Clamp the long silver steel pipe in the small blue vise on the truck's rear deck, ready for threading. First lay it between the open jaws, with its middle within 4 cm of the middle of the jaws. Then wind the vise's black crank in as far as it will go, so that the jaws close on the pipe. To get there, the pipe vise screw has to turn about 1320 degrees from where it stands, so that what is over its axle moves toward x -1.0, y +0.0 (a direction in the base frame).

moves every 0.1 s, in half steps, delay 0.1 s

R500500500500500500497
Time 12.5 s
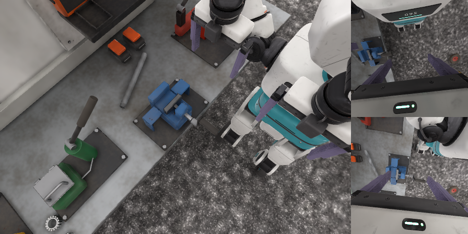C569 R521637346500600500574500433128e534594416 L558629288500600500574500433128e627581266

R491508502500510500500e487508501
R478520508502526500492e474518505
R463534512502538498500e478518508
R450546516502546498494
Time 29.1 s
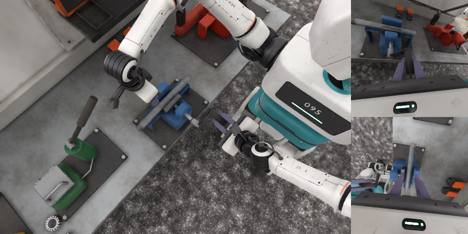C569 R471676335513598514426500568036e504601387 L532703331464562570562460567024e599619241

L497608495
L478600471
L459590452
L442566435e488552499
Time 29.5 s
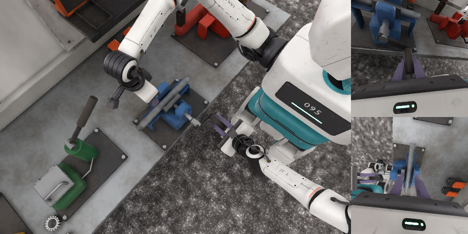C569 R471676335513598514426500568036e504601387 L532722331465562570562459567023e595634238

L434540425e491534502
L429506419498498500500e495510503
L431476422e494492507
L435444429
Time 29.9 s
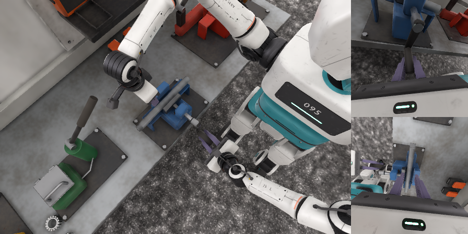C569 R471676335513598514426500568036e504601387 L519731317465562570562459567024e593642238

L447422442
L460404457
L475396474
L493390494e521426508
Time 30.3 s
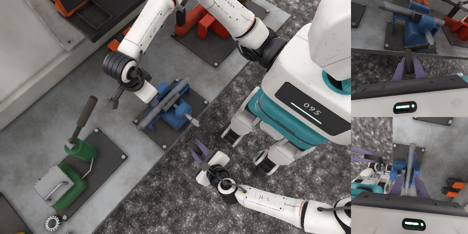C569 R471677335513598514426500568036e504601387 L508714304465563570562460567023e594631241

L512394513e529420508
L531406535e535422508
L548424555e540430506
L564454573e536446506
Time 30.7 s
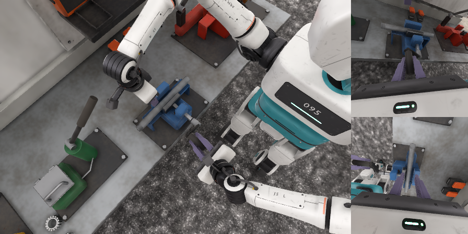C569 R471677335513598514426500568036e504601387 L512694308465563569562461568023e600615243

L574490583e523466505
L574526583505498497500e509492498
L568554576e491516496
L553580558
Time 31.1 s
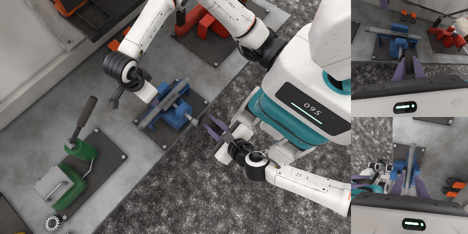C569 R471676335513598514426500568036e504601387 L524692322464562569562461568023e604610243

L538596543
L519606518
L500610498
L479604475
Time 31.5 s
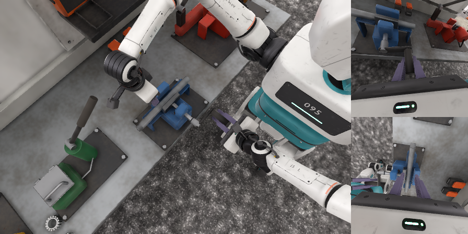C569 R471676335513598514426500568036e504601387 L533710332465562570562460567023e597623241

L463594455
L446570437
L434544425
L428512417
